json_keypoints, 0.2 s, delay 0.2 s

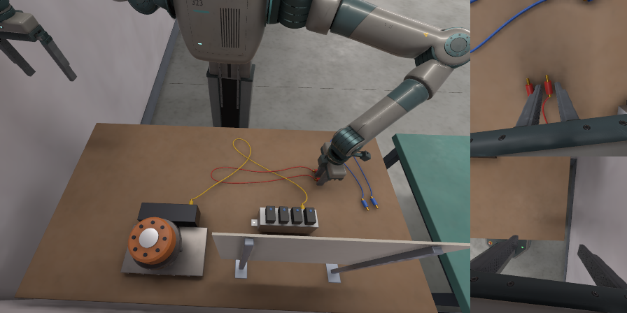R 372 -473 369, 0 0 -100, 0 -100 0, 128. L 411 444 16, 0 0 -100, 99 16 0, 28. Base. Camera 846 167 817, -52 -8 -85, -16 99 1
{"right": {"points": [371.9, -473.1, 489.4, 371.8, -399.0, 369.5, 371.6, -547.0, 369.3]}, "left": {"points": [411.2, 444.1, 136.0, 434.3, 448.2, 15.9, 387.3, 440.7, 16.1]}, "base": [0.0, 0.0, 0.000]}

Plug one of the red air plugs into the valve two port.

{"right": {"points": [372.0, -473.2, 489.4, 372.0, -399.0, 369.5, 371.8, -547.0, 369.3]}, "left": {"points": [411.9, 444.3, 132.6, 435.1, 448.4, 12.6, 388.1, 440.8, 12.7]}, "base": [-0.1, -0.1, 0.000]}
